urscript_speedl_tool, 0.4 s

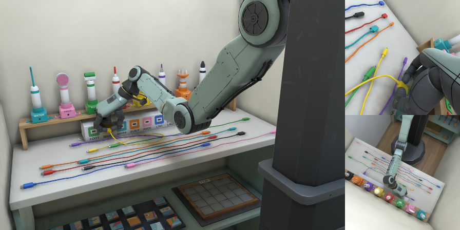R -273 492 1147, -15 97 20, -91 -5 -41, 3, tips 25 40 129, 24 71 130, 8 54 76, -13 52 67. Base. Camera 533, -1 35 94, 100 2 0

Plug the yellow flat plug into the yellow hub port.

speedl(in_tool([-0.005, 0.001, 0.003, 0.03, -0.10, -0.09]), a=5)
rq_move(255)
set_thumb([0.000, 0.000, 0.000])
set_index([0.000, 0.000, 0.000])
set_middle([0.000, 0.000, 0.000])
set_ring([0.000, 0.000, 0.000])
set_base([0.000, 0.000, 0.000])
